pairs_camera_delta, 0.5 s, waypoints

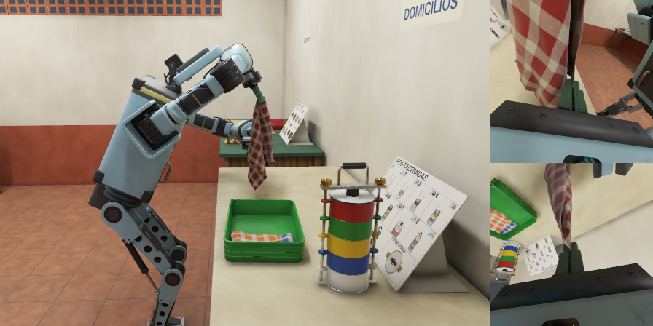R 72 -268 1644, 50 87 4, 33 -24 91, 2. L 22 -43 1745, -23 51 -83, -97 -6 23, 2. Base. Camera 580, 0 -97 -25

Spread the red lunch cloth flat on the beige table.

R: position x=+4 y=+0 z=-1 rotation rx=+0.5 ry=+1.4 rz=+0.4 grip=-2 | L: position x=+1 y=-5 z=+3 rotation rx=+1.5 ry=-0.6 rz=-0.5 grip=-2 | base forward=+0 left=+0 turn_left=+0.0
